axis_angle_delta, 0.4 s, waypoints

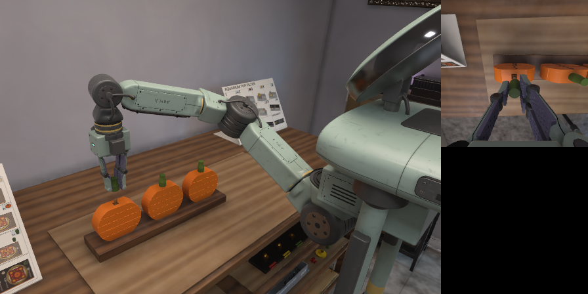R 667 345 205, 0 -1 -100, -3 -100 1, 20. Base. Camera -35 686 654, 63 -66 -41, -71 -71 6

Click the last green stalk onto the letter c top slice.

position: 0.0 0.0 -3.4; rotation: 0.94 0.34 0.06 0.4; gripper: 1.1
base: 0.0 0.0 0.0
